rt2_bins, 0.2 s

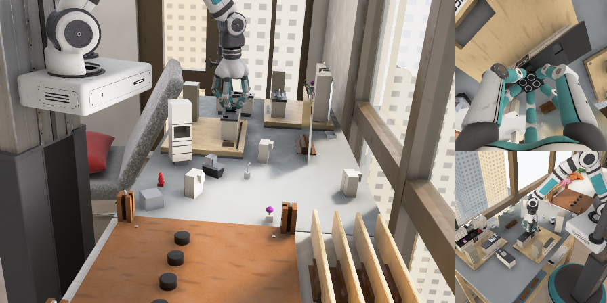R 363 375 114, 3 7 -100, 96 29 5, 36, tips 0 -27 146, 26 -9 146, 15 20 146, -15 20 146, -26 -9 146. Base. Camera 851 -969 518, -32 87 -37, 93 36 4

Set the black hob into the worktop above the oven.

0 129 128 124 129 127 128 221 128 128 128 128 128 128 128 128 128 128 128 128 128 128 128 128 128 128
